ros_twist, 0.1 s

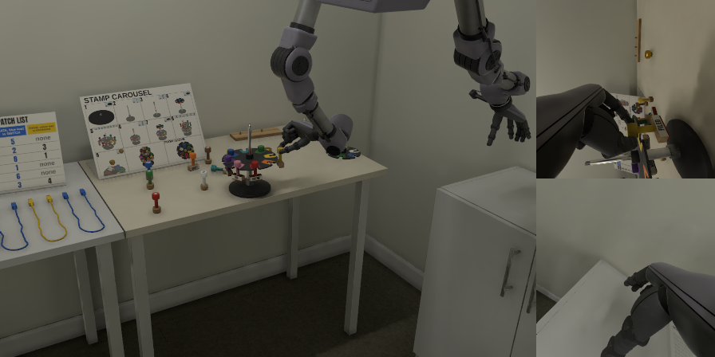R 604 17 991, 0 0 -100, 100 0 0, 96, tips 15 -12 123, 26 105 124, 5 106 125, -16 106 122, -40 102 103. L -5 399 941, -78 31 -54, -25 -95 -18, 9, tips 15 -31 125, 22 -65 126, 5 -45 64, -12 -42 58, -28 -39 52. Base. Camera -910 -1100 1608, 45 79 -41, 87 -49 1

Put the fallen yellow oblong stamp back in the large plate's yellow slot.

right_twist: {linear: {x: 0.000, y: 0.000, z: 0.000}, angular: {x: 0.00, y: 0.00, z: 0.00}}
right_gripper: {position: 0.096}
right_thumb: {thumb_x: 0.000, thumb_y: 0.000, thumb_z: 0.000}
right_index: {index_x: 0.000, index_y: 0.000, index_z: 0.000}
right_middle: {middle_x: 0.000, middle_y: 0.000, middle_z: 0.000}
right_ring: {ring_x: 0.000, ring_y: 0.000, ring_z: 0.000}
right_little: {little_x: 0.000, little_y: 0.000, little_z: 0.000}
left_twist: {linear: {x: -0.053, y: 0.013, z: -0.006}, angular: {x: 0.00, y: 0.00, z: 0.00}}
left_gripper: {position: 0.000}
left_thumb: {thumb_x: 0.000, thumb_y: 0.000, thumb_z: 0.000}
left_index: {index_x: 0.000, index_y: 0.000, index_z: 0.000}
left_middle: {middle_x: 0.000, middle_y: 0.000, middle_z: 0.000}
left_ring: {ring_x: 0.000, ring_y: 0.000, ring_z: 0.000}
left_little: {little_x: 0.000, little_y: 0.000, little_z: 0.000}
cmd_vel: {linear: {x: 0.000, y: 0.000}, angular: {z: 0.00}}
